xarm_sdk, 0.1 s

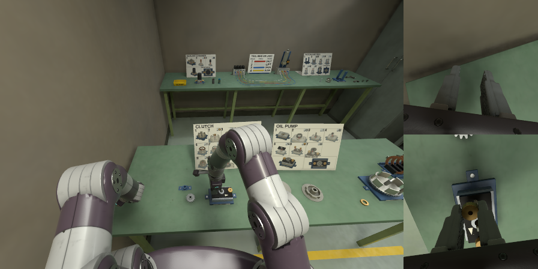R 421 -44 951, 1 0 -100, 99 12 1, 23. L 360 405 989, 30 65 -70, 91 -42 0, 32. Base. Camera 26 4 1665, 75 3 -66, 3 -100 0
right.set_servo_cartesian([421.1, -44.3, 951.3, 179.3, 0.0, 96.8])
right.set_gripper_position(212)
left.set_servo_cartesian([360.0, 404.8, 988.5, 179.9, -45.3, 65.3])
left.set_gripper_position(289)
base.move(0.0, 0.0, 0.0)

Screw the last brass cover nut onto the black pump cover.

right.set_servo_cartesian([423.1, -45.4, 950.4, 179.6, 0.0, 96.9])
right.set_gripper_position(136)
left.set_servo_cartesian([360.0, 404.9, 988.5, 179.9, -45.4, 65.3])
